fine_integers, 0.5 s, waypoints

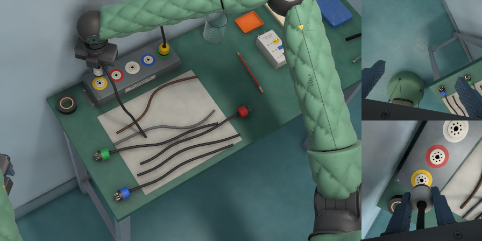R 807 -516 127, 0 0 -100, -100 0 0, 30. L 877 -35 317, 0 0 -100, 0 -100 0, 110. Camera 504 235 1424, 2 -45 -89, -97 -22 9
80687,-51581,12682,22215,-22198,-34,3048,87740,-3480,31672,-31384,-18,57,11000

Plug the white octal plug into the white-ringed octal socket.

80530,-51438,12888,22245,-22164,-32,9,87565,-3309,31845,-31391,-13,21,11000
